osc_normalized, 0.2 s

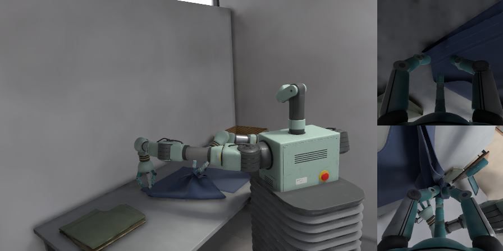R 369 356 917, -31 76 -58, -44 42 79, 1, tips 0 -8 146, 5 7 145, -9 4 145. L 519 611 820, 0 0 -100, 60 -80 0, 45, tips 0 31 147, 26 -15 146, -26 -15 147. Base. Camera -935 691 1492, 95 -22 -24, -25 -96 -8

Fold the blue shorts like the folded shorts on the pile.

[0.000, 0.000, 0.000, 0.000, 0.000, 0.000, 0.41, 0.000, 0.000, 0.000, 0.000, 0.000, 0.000, 0.000, 0.000, 0.000, 0.000, 0.000, -0.044, 0.000, 0.000, 0.000, 0.36, 0.000, 0.000, 0.000, 0.000, 0.000, 0.000, 0.000, 0.000, 0.000, 0.000, 0.000, 0.000]
